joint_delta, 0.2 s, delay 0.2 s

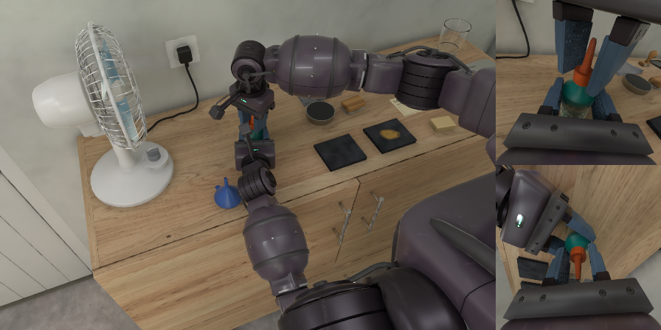R joints 91 10 -61 54 -112 91 -61, 701 120 105, 0 -1 -100, 87 50 0, 33. L joints 23 -4 2 101 29 -27 148, 699 121 60, 94 -32 -9, -32 -95 0, 47. Torso joints 188. Camera 76 340 745, 60 -19 -77, -36 -93 -5

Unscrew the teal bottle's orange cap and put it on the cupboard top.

R482490538500460519992500 L500500500500501501500495
